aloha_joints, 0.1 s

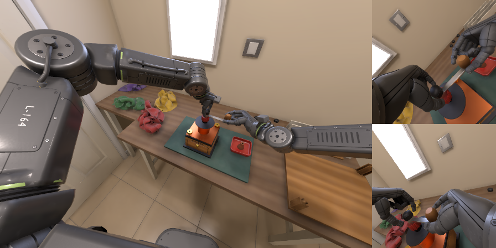R joints 120 47 -143 121 150 30 32, 545 -84 229, 22 91 -36, 97 -24 0, 18, tips 12 18 105, 13 61 105, 5 36 62, -8 34 56, -18 33 50. L joints 117 21 -116 96 84 -49 57, 565 -1 235, -2 0 -100, -91 41 2, 21, tips 13 -16 104, 13 -62 105, 5 -37 59, -8 -33 52, -18 -33 46. Torso joints 703. Base. Camera 134 14 576, 70 13 -70, 18 -98 0
[2.040, 0.368, -2.022, 1.670, 1.457, -0.853, 0.989, 0.26, 0.013, -0.016, 0.104, 0.013, -0.062, 0.105, 0.005, -0.037, 0.059, -0.008, -0.033, 0.052, -0.018, -0.033, 0.046, 2.087, 0.819, -2.503, 2.106, 2.614, 0.528, 0.561, 0.22, 0.012, 0.018, 0.105, 0.013, 0.061, 0.105, 0.005, 0.036, 0.062, -0.008, 0.034, 0.056, -0.018, 0.033, 0.050, 0.703, 0.000, 0.000, 0.000]

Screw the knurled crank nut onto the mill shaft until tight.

[2.108, 0.183, -2.089, 1.620, 1.416, -1.152, 1.650, 0.27, 0.013, -0.015, 0.104, 0.013, -0.063, 0.105, 0.005, -0.037, 0.062, -0.008, -0.033, 0.053, -0.018, -0.033, 0.047, 2.085, 0.818, -2.502, 2.104, 2.613, 0.528, 0.562, 0.22, 0.012, 0.018, 0.105, 0.013, 0.061, 0.105, 0.006, 0.036, 0.062, -0.009, 0.034, 0.056, -0.018, 0.033, 0.050, 0.703, 0.000, 0.000, 0.000]
